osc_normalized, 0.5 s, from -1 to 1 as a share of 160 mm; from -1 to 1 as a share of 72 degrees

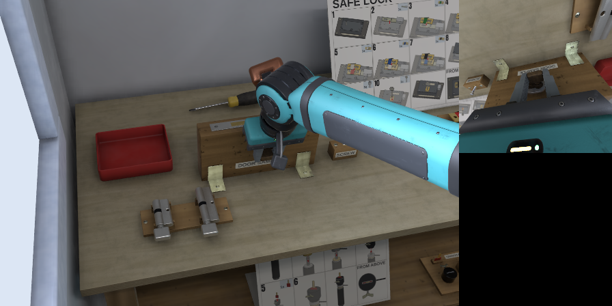R 627 -230 90, 24 -25 -94, 72 70 -1, 30. Base. Camera 307 473 800, 37 -64 -68, -86 -52 2

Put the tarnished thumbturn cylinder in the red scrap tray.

[-0.200, 0.207, 0.000, 0.000, 0.000, 0.000, 0.64, 0.000, 0.000, 0.000]
